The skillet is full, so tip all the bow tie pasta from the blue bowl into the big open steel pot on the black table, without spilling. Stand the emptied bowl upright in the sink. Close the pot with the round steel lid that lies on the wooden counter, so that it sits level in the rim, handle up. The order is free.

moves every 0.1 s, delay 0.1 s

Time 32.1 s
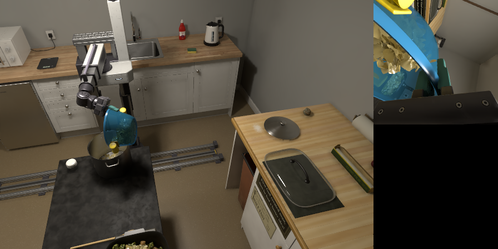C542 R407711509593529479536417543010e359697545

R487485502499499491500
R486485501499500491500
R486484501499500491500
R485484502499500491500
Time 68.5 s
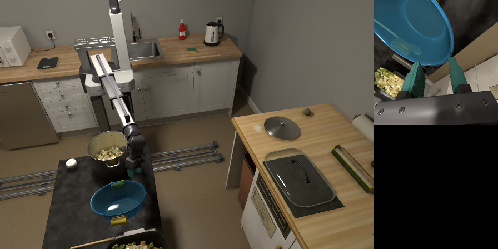C542 R434763446486596476548528583042e430716480

R500505500e500504500
R500513500e500512500
R500522500e499521499
R500529500e499525498
R500532500e499526498
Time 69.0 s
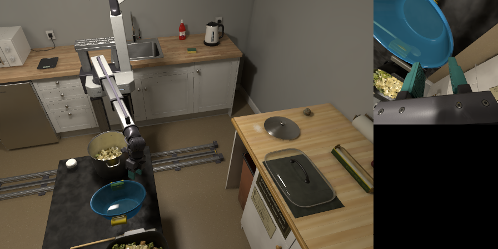C542 R434767446486596476548528583042e430720480

R500531500e499525498
R500530500e500525499
R500526500e500525501
R500518500e501519501
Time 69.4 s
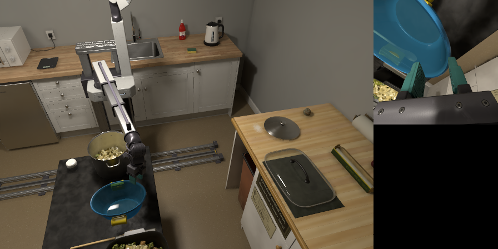C542 R434777446486596477548527583042e429730480

hold
hold
R500499500
hold
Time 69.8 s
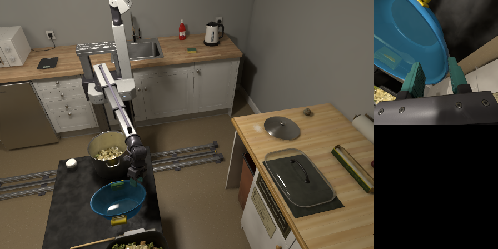C542 R434782446486596476548528583042e430735480

hold
R500502500
R500509500e500509500
R500518500e500517500
R500526500e499523499
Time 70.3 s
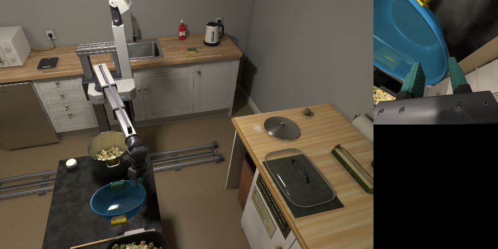C542 R434783446486596476548528583042e430736480

R500531500e499525498
R500531500e499525498
R500529500e500525499
R500523500e501523501
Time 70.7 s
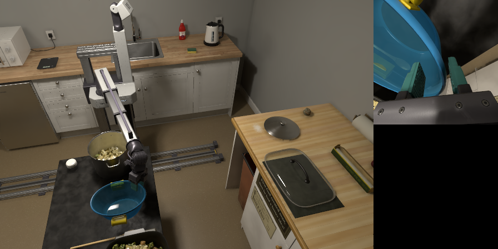C542 R434793446486596477548527583042e429746480

hold
R500504500
hold
hold
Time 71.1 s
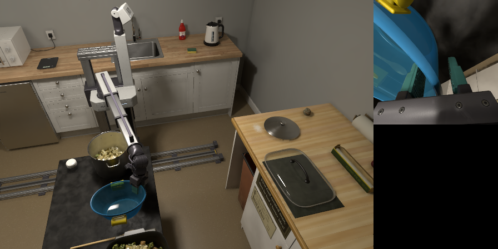C542 R434799446486596476548528583042e430752480

hold
R500501500500500500460
R500501500500500500460
R500500500500500500460
hold
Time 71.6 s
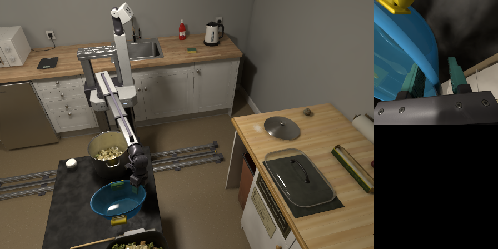C542 R434799446486596476548528583042e430752480

hold
R500500500500500500468
hold
hold
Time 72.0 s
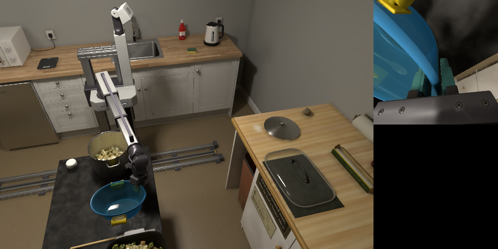C542 R434798446486596476548528583014e430752480

hold
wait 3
R500499500
R500495500e500495499
R500489500e500488499
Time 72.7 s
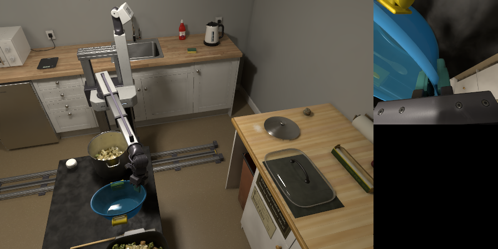C542 R434798446486596476548528583009e430751481

R500482500e500482499
R500475500e501478501
R500468500e502475503
R500466500e502475504
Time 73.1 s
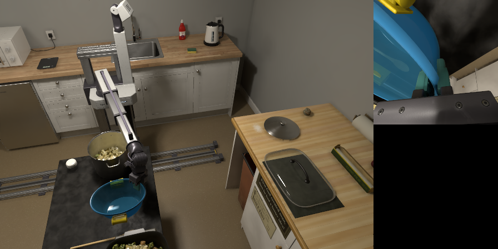C542 R434793446486596477548527583009e429746480

R500467500e501475503
R500468500e501475502
R500467500e501475501
R500468500e501475501
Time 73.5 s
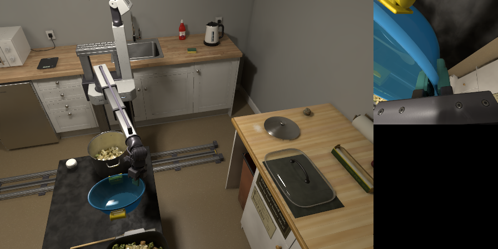C542 R434782446486596475548528583009e430735481

R500468500e500475501
R500468501e500475501
R499467501500500500500e500475502
R499468500e501475501
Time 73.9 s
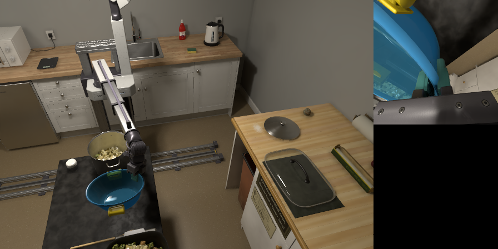C542 R434772446486596476548528583009e430725481

R500468500e501475501
R500469500e501475499
R500469500e501475500
R500472500e500475499
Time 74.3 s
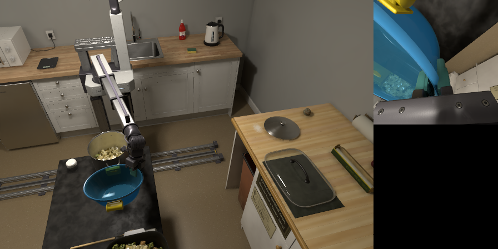C542 R434762446486596475548529583009e430715481

R500478500e500478498
R500486500e500486498
hold
hold
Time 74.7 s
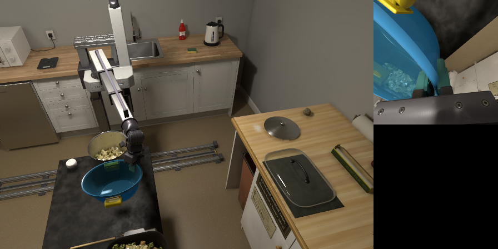C542 R434754446487596476548527583009e429707480

hold
R511499521499497501500
R522499542499493501500
R528498556499491501500
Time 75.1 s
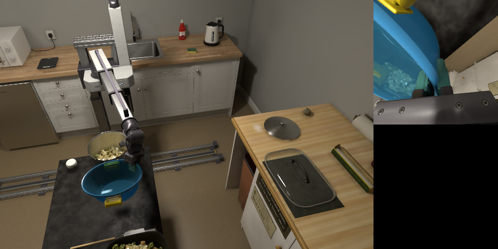C542 R435754448487596476547527584009e430707482

R527499557500490501500
R524500557500490501500
R522500558500490500500
R521499559499491500500
